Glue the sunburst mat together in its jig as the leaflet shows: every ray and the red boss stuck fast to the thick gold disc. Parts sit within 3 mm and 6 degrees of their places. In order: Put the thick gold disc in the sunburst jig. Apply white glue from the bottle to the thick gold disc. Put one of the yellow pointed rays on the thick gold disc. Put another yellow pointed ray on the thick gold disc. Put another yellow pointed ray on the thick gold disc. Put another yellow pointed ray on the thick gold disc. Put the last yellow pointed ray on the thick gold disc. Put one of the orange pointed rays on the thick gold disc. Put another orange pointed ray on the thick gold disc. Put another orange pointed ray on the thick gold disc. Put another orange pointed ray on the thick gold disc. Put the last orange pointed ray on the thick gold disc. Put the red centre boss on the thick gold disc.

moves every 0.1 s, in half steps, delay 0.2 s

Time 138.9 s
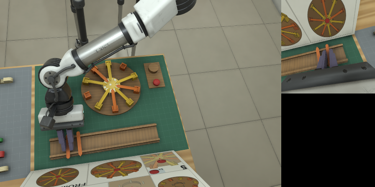C564 R466668285510576436401501486010e533589367

R500484500500500500497
R505468502500502500500
R528464511500514500500
R553470523500528500500
R572478538500546500500e602460573
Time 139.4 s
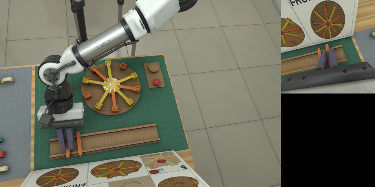C564 R469663286507576436401501490009e537586370

R580484554500560500500e610456593
R571490572500566500500e611476604
R554494583503570501500e594482601
R529500586503568501500e561470584
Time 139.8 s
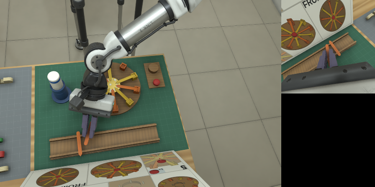C564 R485659297482576438404501530009e560579388

R508502585500562500500e535470563
R495504585500558500500e542516555
R481506589501556502500e555562553
R470508588501552502500e547574542
